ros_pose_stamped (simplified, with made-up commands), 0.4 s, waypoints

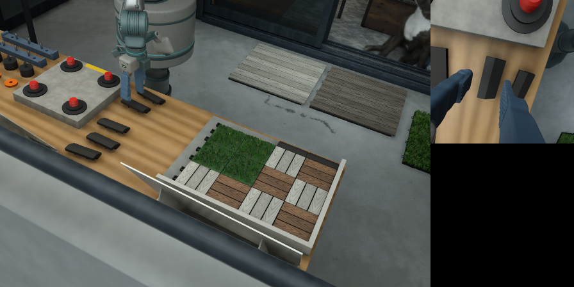R 367 359 63, -1 -1 -100, -98 -21 1, 53. Base. Camera 1047 1315 919, -55 -47 -68, -71 70 8
pose: {position: {x: 0.3670, y: 0.3585, z: 0.0631}, orientation: {x: 0.779, y: -0.627, z: -0.002, w: 0.005}}
gripper: {position: 0.0527}
base: {forward: 0.0000, left: 0.0000, turn_left: 0.000}

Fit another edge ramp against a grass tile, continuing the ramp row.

pose: {position: {x: 0.3665, y: 0.3646, z: 0.0157}, orientation: {x: 0.779, y: -0.627, z: -0.002, w: 0.003}}
